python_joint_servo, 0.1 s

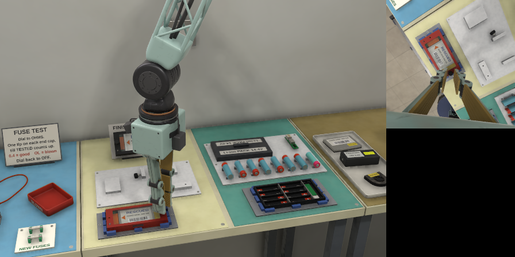R joints 75 49 107 0 24 -172, 230 -727 48, 0 0 -100, -99 -11 0, 22. Torso joints 230. Base. Camera 994 -158 768, -75 -47 -48, -53 85 -1
arm.servo_j([1.303, 0.849, 1.867, 0.007, 0.421, -2.995])
arm.gripper.move(0.022)
torso.move(0.230)
base.move(0.000, 0.000, 0.000)

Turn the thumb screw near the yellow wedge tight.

arm.servo_j([1.303, 0.849, 1.867, 0.007, 0.421, -2.987])
arm.gripper.move(0.010)
